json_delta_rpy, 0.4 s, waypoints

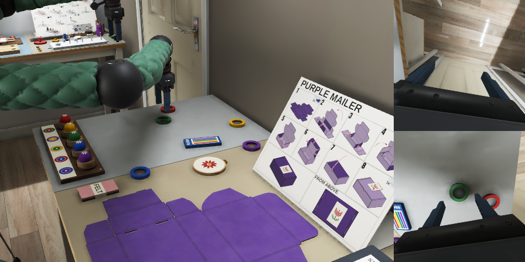R 836 -56 69, -1 0 -100, 0 100 0, 70. L 811 416 232, 0 0 -100, 0 100 0, 110. Base. Camera 322 -1417 647, 39 81 -43, 90 -44 -1

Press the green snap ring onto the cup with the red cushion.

{"right": {"position": {"x": 0.6, "y": -0.6, "z": -5.8}, "rotation": {"roll": 0.1, "pitch": -0.4, "yaw": 0.0}}, "left": {"position": {"x": -0.3, "y": -0.3, "z": 0.4}, "rotation": {"roll": 0.0, "pitch": -0.1, "yaw": 0.0}}}
